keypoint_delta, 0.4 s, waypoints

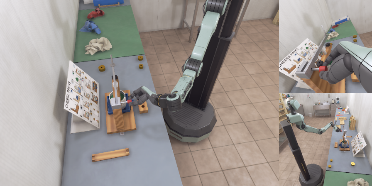R -71 858 689, -85 52 -10, -11 0 99, 7, tips 19 38 148, 21 73 150, 8 54 76, -13 52 68. Base. Camera 1969, -2 75 66, 100 3 0

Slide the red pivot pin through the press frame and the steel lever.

R490499498499500507500500494t501515496i502486496m500499500r500499500 B500500500
